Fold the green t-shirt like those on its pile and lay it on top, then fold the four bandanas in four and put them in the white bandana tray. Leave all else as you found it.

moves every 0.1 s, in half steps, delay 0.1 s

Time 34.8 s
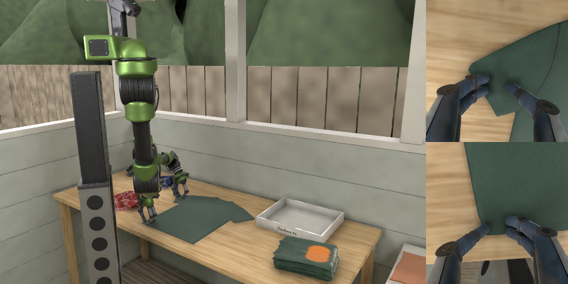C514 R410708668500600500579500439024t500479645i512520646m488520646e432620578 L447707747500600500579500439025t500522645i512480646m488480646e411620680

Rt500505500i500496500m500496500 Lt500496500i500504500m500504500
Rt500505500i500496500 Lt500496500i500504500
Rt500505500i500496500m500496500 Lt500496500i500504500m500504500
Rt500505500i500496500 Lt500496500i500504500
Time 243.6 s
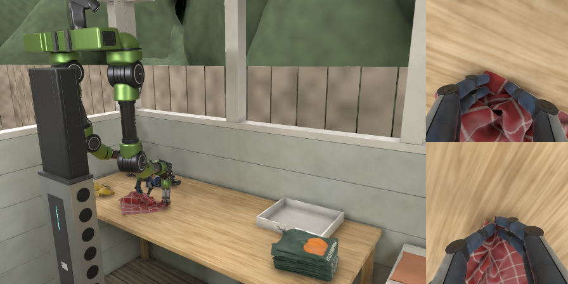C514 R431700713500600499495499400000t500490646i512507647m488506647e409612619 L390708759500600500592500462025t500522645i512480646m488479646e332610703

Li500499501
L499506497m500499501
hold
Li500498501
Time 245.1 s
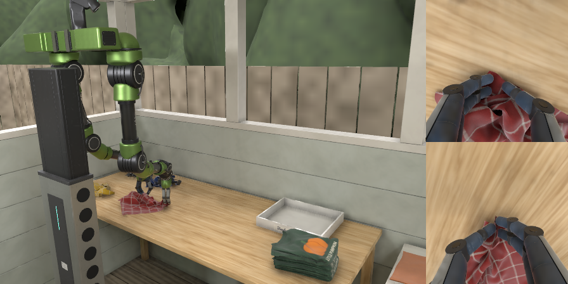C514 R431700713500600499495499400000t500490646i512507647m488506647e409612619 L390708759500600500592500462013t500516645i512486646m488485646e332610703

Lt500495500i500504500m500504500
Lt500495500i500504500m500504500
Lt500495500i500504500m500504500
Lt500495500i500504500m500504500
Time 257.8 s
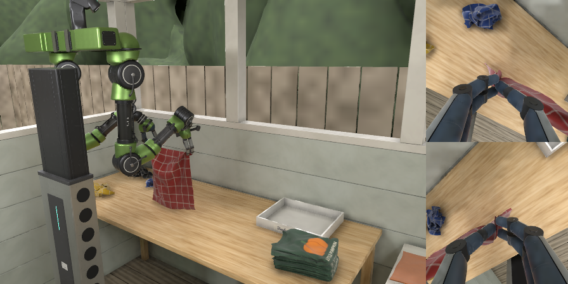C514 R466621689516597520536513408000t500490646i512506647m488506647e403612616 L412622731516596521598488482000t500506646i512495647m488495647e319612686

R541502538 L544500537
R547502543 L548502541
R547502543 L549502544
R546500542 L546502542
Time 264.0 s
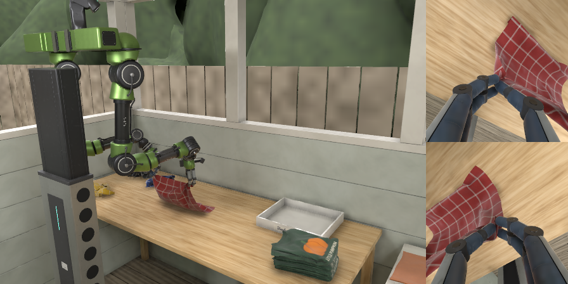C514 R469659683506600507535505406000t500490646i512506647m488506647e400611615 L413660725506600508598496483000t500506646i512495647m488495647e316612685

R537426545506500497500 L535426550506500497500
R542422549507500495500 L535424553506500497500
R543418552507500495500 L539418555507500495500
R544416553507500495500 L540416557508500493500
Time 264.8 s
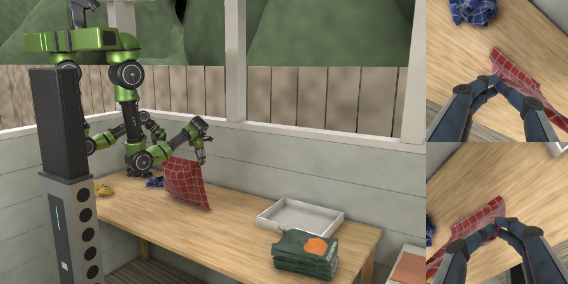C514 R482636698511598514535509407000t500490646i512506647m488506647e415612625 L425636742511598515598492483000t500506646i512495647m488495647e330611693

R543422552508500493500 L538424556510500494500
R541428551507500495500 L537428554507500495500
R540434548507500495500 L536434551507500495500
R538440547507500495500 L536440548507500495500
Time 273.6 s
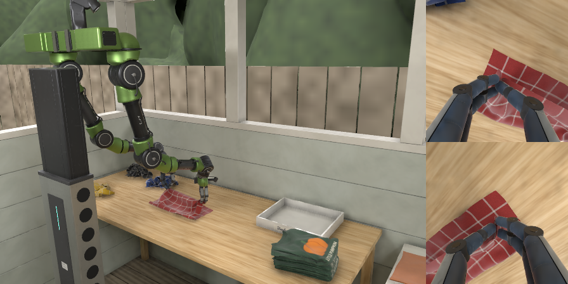C514 R482695700500600499526499403000t500490646i512506647m488506647e423610632 L428694752499600501593501464000t500506646i512495647m488495647e348605709

R507542513500502500500 L509548516500506500500
R506540510 L507544513
R503528506 L504532509500504500500
R501516503
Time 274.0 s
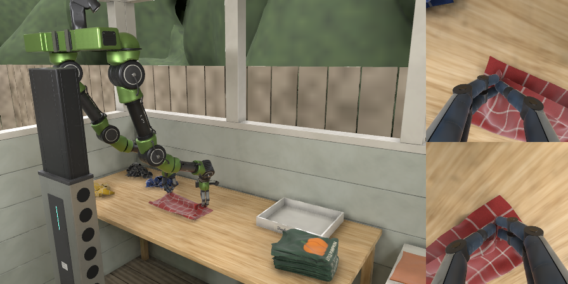C514 R484702702499600499525499403000t500490646i512506647m488506647e429609637 L430702755499600500592501461000t500506646i512495647m488495647e357600716

hold
hold
hold
hold
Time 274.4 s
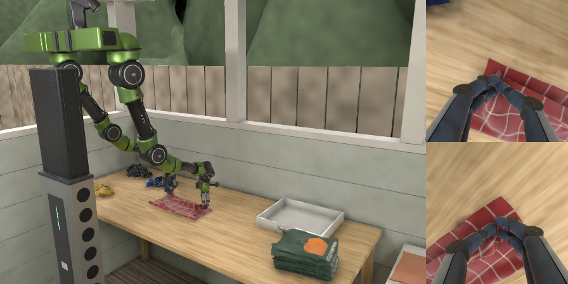C514 R484703703500600499525499403000t500490646i512506647m488506647e429608637 L430703755500600501592500460000t500506646i512495647m488495647e358600717

hold
hold
hold
hold
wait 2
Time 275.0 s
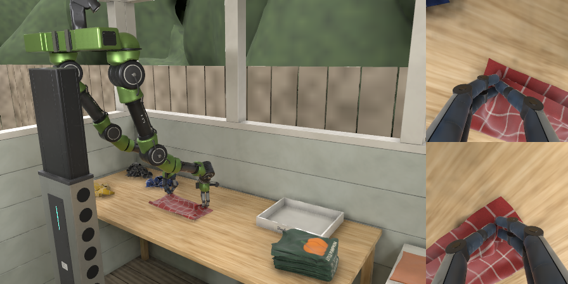C514 R484703703500600499525499403000t500490646i512506647m488506647e429608637 L430703755500600501592500460000t500506646i512495647m488495647e358600717

hold
hold
hold
hold
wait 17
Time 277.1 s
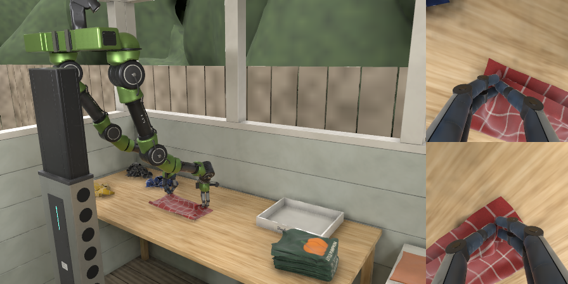C514 R484703703500600499525499403000t500490646i512506647m488506647e429608637 L430703755500600501592500460000t500506646i512495647m488495647e358600717

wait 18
L498502499
R498508499 L502508501
R500514500 L503516504
R501520498 L505520507
R501522498 L504522509
R499518497
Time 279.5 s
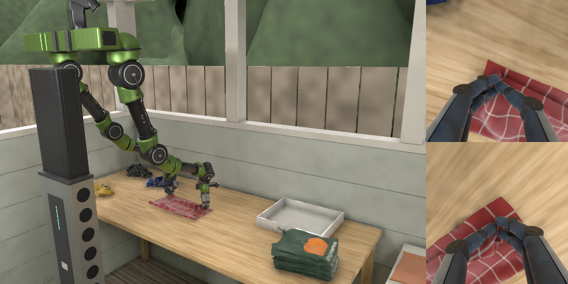C514 R484704703500600499525499403000t500490646i512506647m488506647e430608638 L431704756500600500592500460000t500506646i512495647m488495647e361597719

L501510503
hold
hold
hold
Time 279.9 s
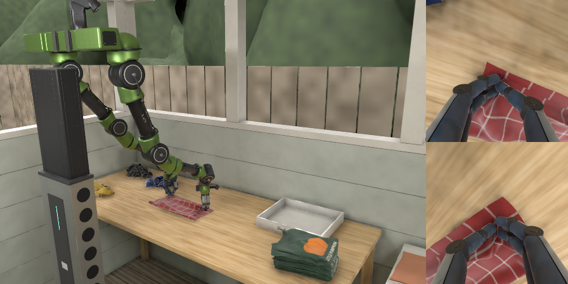C514 R484706702500600499525499403000t500490646i512506647m488506647e431608638 L432706757500600500592500460000t500506646i512495647m488495647e365594723

hold
R500500500i500493497 L497500501t500489495i500509496
R501500498t500504497i500498498m500498498 Lt500495497i500503498m500502498
R503500499t500495499i500508499m500508499 L495500502t500507499i500492499m500491500
R504500497t500489500i500514500m500514500 Lt500513499i500489499m500488499
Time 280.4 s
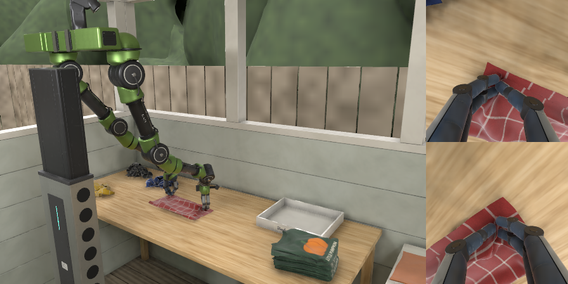C514 R484706702500600499525499403000t500489645i512507646m488506646e431608638 L431706757500600500592500460000t500506646i512495647m488495647e365593723

Rt500488501i500514501m500515501 L495500502t500517499i500484499m500484500
R504500497m500510501 L496500503t500512500i500488500m500489500
R504500497i500504500 L496500503
R504498497t500499500 L496498503
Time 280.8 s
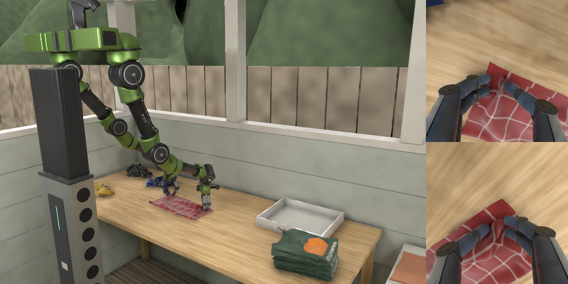C514 R485706702500600499525499403026t500478646i512521647m488521647e431608639 L431706757500600501592501460026t500522645i512479646m488479646e365594723

L496498503
R503498499
R501500498
hold
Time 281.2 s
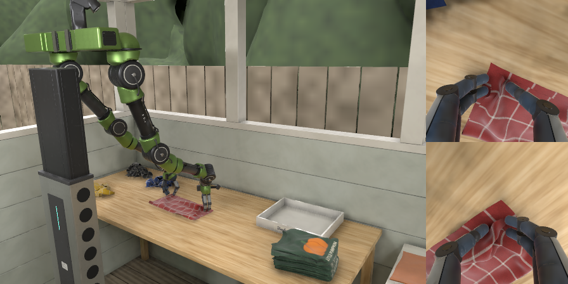C514 R486706702500600499525499403027t500477646i512521647m488521647e432607639 L431706758500600501592501460027t500523645i512478646m488479646e364594723

hold
R511498501 L500496513
R523492503 L498492529
R535488503 L495486540
R538484500500498500500 L489480542
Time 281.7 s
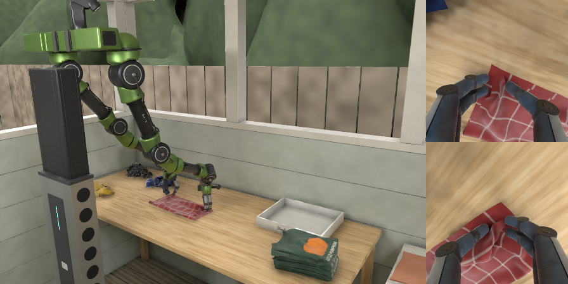C514 R488706702500600499525499403027t500477646i512521647m488521647e434607640 L431706760500600501592500460027t500523645i512478646m488479646e366591727

R538478493500494500500 L481474540
R535472485501488498500 L475468539
R535464478500484500500 L466462539
R535458476500482500500 L462458538
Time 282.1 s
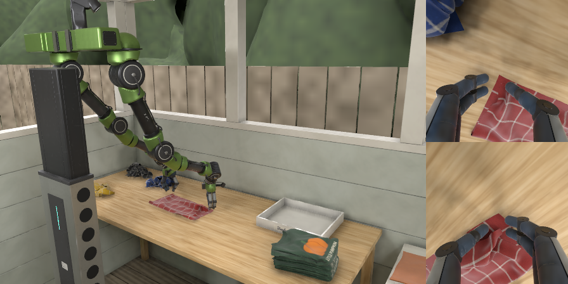C514 R494702701500600499528499404027t500477646i512521647m488521647e437606640 L428702767500600500592500460027t500523645i512478646m488479646e361594726

R535454476500482500500 L459456539
R533452477500482500500 L457454538
R530450477500482500500 L459452535
R526450480500484500500 L461452531
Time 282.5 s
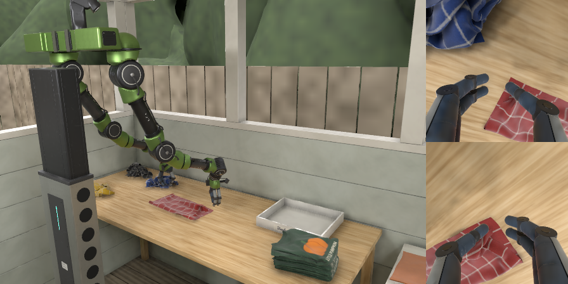C514 R498696698500600500536500407027t500477646i512521647m488521647e439605640 L423696772500600500592500460027t500523645i512478646m488479646e355598724

R522452480500486500500 L464456526
R518458483500488500500 L467460523
R511470488 L477472517
hold
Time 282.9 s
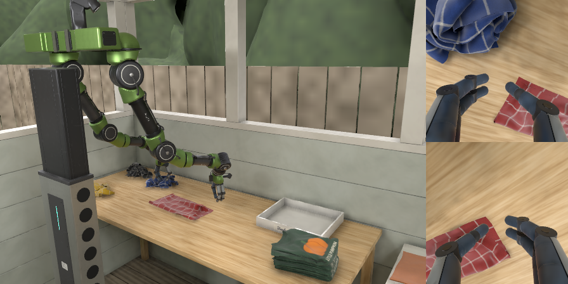C514 R502689696500600500544500410027t500477646i512521647m488521647e440605638 L417688777500600501592500460027t500523645i512478646m488479646e350601722

R502494496
hold
hold
hold
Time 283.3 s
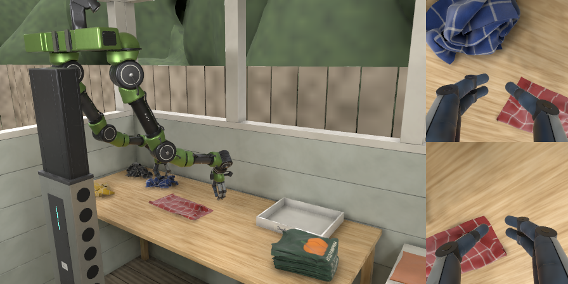C514 R503686695500600500545500411027t500477646i512521647m488521647e440605638 L416686778500600501592500460027t500523645i512478646m488479646e349601722

B500500499
B503497491
B508490475
B513483458
Li500501500 B517478444
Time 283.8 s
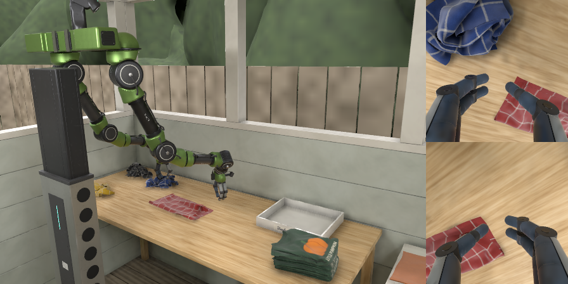C514 R508686688501600499541499409027t500477646i512521647m488521647e444605633 L424686776500600500590500456027t500523645i512478646m488479646e359601722

B520474435
B522472430
B521473432
L495500497 B518477440
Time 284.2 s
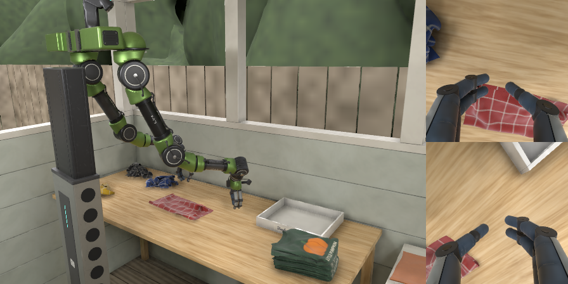C514 R530687658500600500524500403027t500477646i512521647m488521647e456605615 L464687759500600501580501440027t500523645i512479646m488479646e389601719

B514482452
B510488468
B505494485
hold
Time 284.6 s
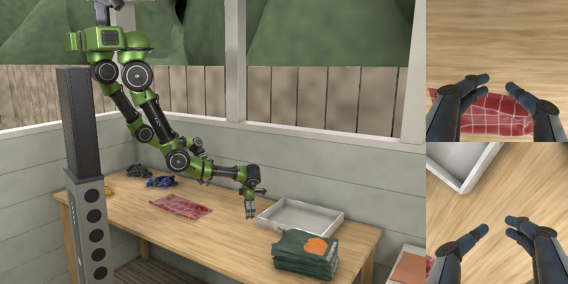C514 R539687636500600500512500401027t500477646i512521647m488521647e459605606 L485686745500600501572501431027t500523645i512479646m488479646e402601715

hold
hold
hold
hold
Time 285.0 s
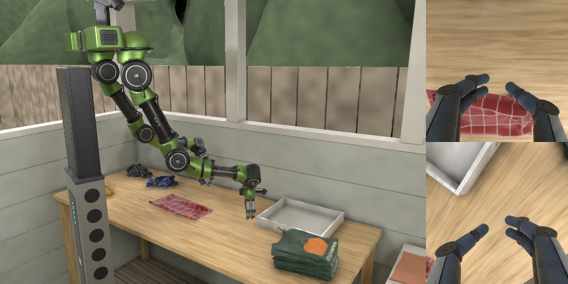C514 R539686636500600500511500401027t500477646i512521647m488521647e460605605 L486686745500600501572500431027t500523645i512479646m488479646e403601715

hold
hold
hold
R472500510500496500500t500498500i500503500m500502500 L492502498t500502500i500497500m500497500
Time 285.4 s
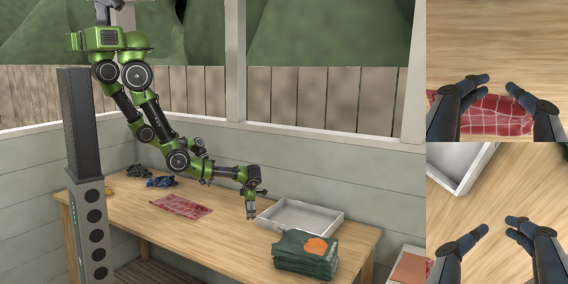C514 R539687636500600500511500401027t500477646i512521647m488521647e460605605 L486687744500600501572501431027t500523645i512479646m488479646e404601715

R449500518500490500500 L488506493
R427502527500486500500t500498500i500502500 L482508491500498500500t500502500m500498500
R417500533500484500500 L478510491
R412502537500484500500 L476510490
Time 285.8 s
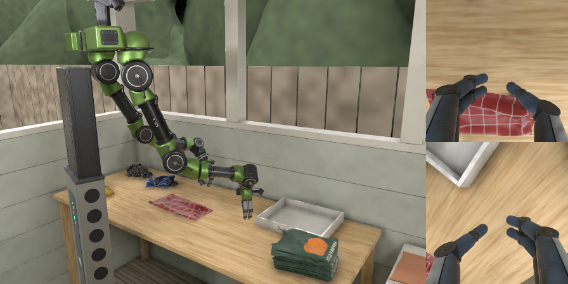C514 R534687638500600500515500401030t500476646i512524647m488523647e455607605 L485687744500600501572501431031t500524645i512477646m488476646e402602714

R408502542500482500500 L474510489
R401504545500480500500 L475510487500498500500
R397504549500480500500 L473510486
R390504553502478501500 L471512487
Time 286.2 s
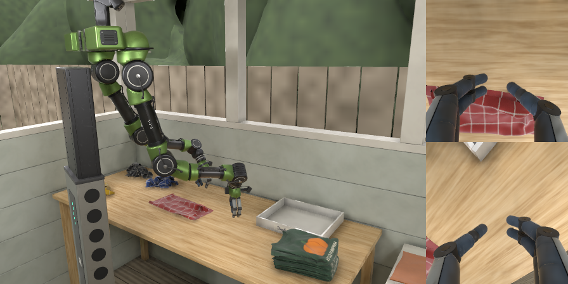C514 R520687644500600499524499403031t500475646i512524647m488523647e444610605 L482688742500600501573501431032t500525645i512476646m488476646e399604712

R388504558502478501500 L469514486500498500500
R383506563502476501500 L469514486
R380508568500474500500 L468516483498496499500
R376510572500472500500 L468516483
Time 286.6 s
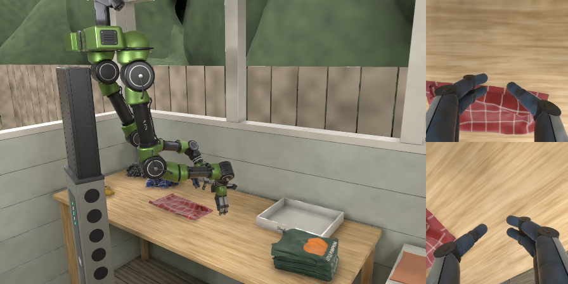C514 R503687653500600500536500407031t500475646i512524647m488523647e433612603 L477690740500600501573501432032t500525645i512476646m488476646e394606710

R374510576502472501500 L465516481
R375510578502472501500 L465516484500498500500
R378510580502472501500 L464516483500498500500
R380512581502472501500 L465516484500496500500
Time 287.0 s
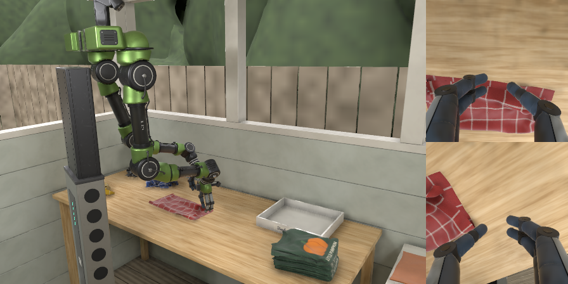C514 R484688664501600499549499413031t500475646i512524647m488523647e425612600 L472692737500600500574500433032t500525645i512476646m488476646e389608707

R384512581502474501500 L466516482
R387512581502474501500 L468514483
R393514579502476501500 L468514483500498500500
R401514576502478501500 L469514486500498500500
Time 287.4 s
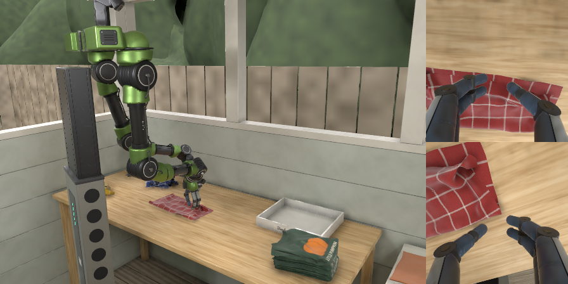C514 R466690676501600499561499421031t500475646i512524647m488523647e424612598 L467695735500600500575500434032t500525645i512476646m488476646e385609704

R408518576502480501500 L471514487
R416520573501482503500 L473514488500498500500
R422524570501484503500 L475512487
R429526569501486503500 L477510488500498500500
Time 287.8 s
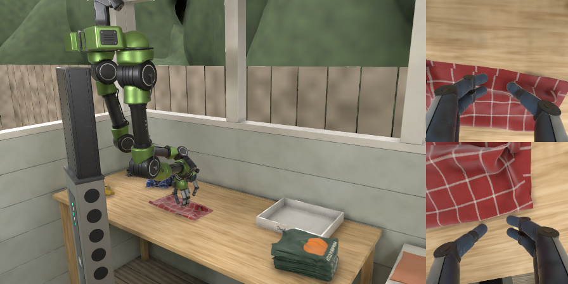C514 R451693688501600499570499428031t500475646i512524647m488523647e426612602 L463697732500600500576500435032t500525645i512476646m488476646e380610702

R434528565502488501500 L479510489
R439528563502488501500 L479512489500498500500
R445524557502490501500 L481510490
R460518542502492501500
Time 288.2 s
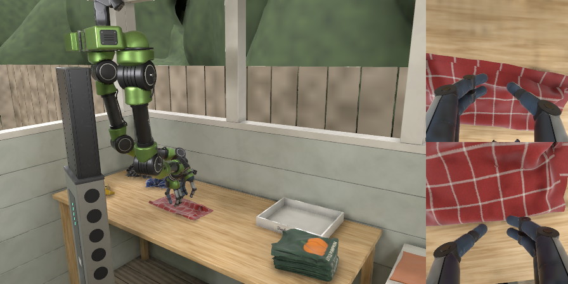C514 R441697698500600499575499434031t500475646i512524647m488523647e429611610 L459698731500600500577500436032t500525645i512476646m488476646e377611700

hold
hold
L498502499
hold
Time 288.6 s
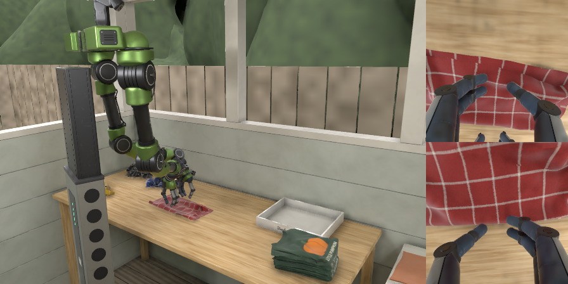C514 R436699703500600500577500436031t500475646i512524647m488523647e429610615 L458699730500600500577500436032t500525645i512476646m488476646e376611699

hold
hold
R500502500
hold
R502502501
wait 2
